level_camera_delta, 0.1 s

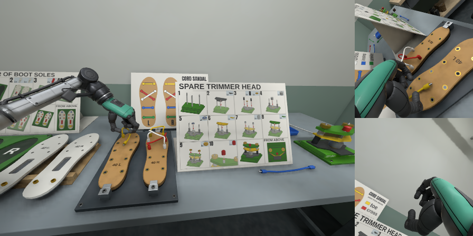R 200 -123 265, -7 66 75, -6 -75 66, 15, tips 18 26 107, 18 68 108, 6 43 75, -10 40 66, -21 39 60. L -194 258 388, 0 100 1, -100 0 5, 15, tips 17 -26 106, 18 -68 108, 6 -43 74, -10 -40 66, -22 -39 59. Base. Head -5 8. Camera 329, 1 43 90, 100 -3 0

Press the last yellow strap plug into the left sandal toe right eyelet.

R500500500500500500499t500500500i500500500m500500500r500500500l499500500 L500502500500500500499t500499500i500501500m500500500r500500500l500500500 B500500500 E499500
